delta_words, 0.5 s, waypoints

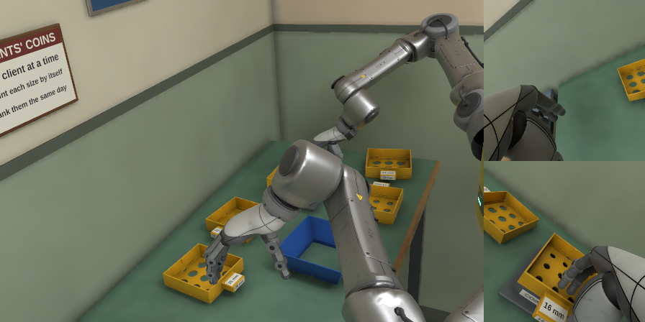R 176 711 1344, 0 100 1, -87 -1 49, 52, tips 13 17 134, 26 85 136, 7 85 135, -11 43 71. L -38 566 725, 0 100 0, 99 0 -15, 104, tips 9 10 133, 25 -112 135, 6 -113 135, -11 -113 131. Base. Camera 807, -4 44 90, 100 10 0

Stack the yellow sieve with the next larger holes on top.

R right 42 up 23 away 12 cw 24 open 1t500499500i500500500m500500500r500500500 L right 0 B500500500
